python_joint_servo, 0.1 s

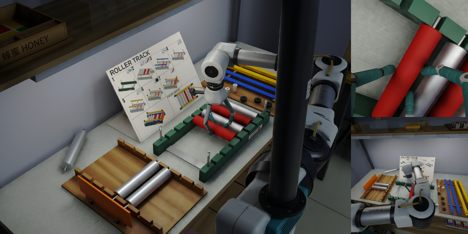R joints 111 81 -108 99 -96 89 -72, 473 -487 866, 1 -14 -99, -1 -99 14, 49, tips 0 -36 204, 25 13 199, -24 14 199. Torso joints 281. Base. Camera -163 513 1815, 51 -61 -61, -77 -64 -1
arm.servo_j([1.945, 1.416, -1.889, 1.724, -1.679, 1.551, -1.256])
arm.gripper.move(0.049)
arm.move_thumb(0.000, -0.036, 0.204)
arm.move_index(0.025, 0.013, 0.199)
arm.move_middle(-0.024, 0.014, 0.199)
torso.move(0.281)
base.move(0.000, 0.000, 0.000)

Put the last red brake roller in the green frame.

arm.gripper.move(0.069)
arm.move_thumb(0.000, -0.041, 0.201)
arm.move_index(0.037, 0.020, 0.199)
arm.move_middle(-0.036, 0.020, 0.199)
